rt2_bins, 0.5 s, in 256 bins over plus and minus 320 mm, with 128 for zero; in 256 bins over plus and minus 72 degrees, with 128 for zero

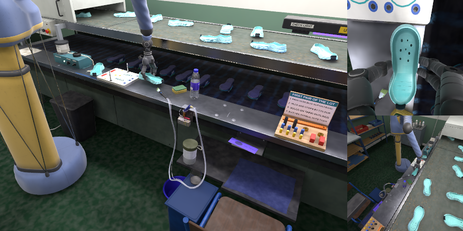R 277 -844 804, 0 1 -100, 87 -49 -1, 60, tips 0 -42 174, 15 41 174, -15 41 174. Base. Camera -1419 -1101 1562, 83 3 -55, 4 -100 1

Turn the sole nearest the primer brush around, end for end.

0 129 130 118 128 128 128 178 128 128 128 128 128 128 128 128 128 128 128 128
